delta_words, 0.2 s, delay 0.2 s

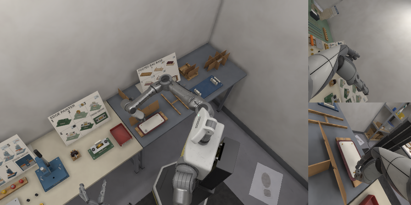R -52 1626 884, -8 100 2, 97 8 -24, 13, tips 16 35 134, 26 65 135, 6 65 135, -11 46 60. L -272 1248 279, -19 -17 97, 98 -2 19, 104, tips 9 10 133, 25 -112 135, 7 -113 135, -11 -113 131. Base. Camera 1735, 4 84 54, 100 -4 0

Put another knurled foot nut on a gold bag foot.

R right 16 down 30 near 14 ccw 17 tipright 4 close 13t499511497i499495498m500495498r500500500 L right 0 tipaway 0 B500500500
